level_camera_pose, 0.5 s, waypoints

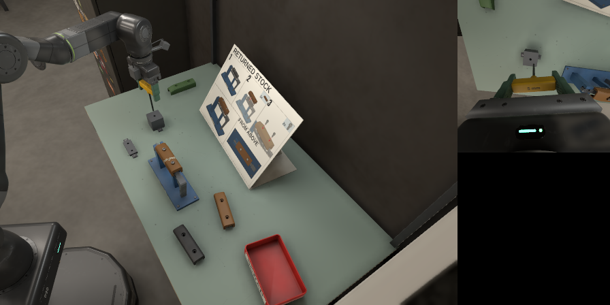R -257 689 817, 0 100 -1, 71 -1 -70, 75. Base. Camera 865, 2 78 63, 100 -2 0
R436672454500600499571499430075 B500500500

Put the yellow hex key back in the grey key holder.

R435680457500600500554500416066
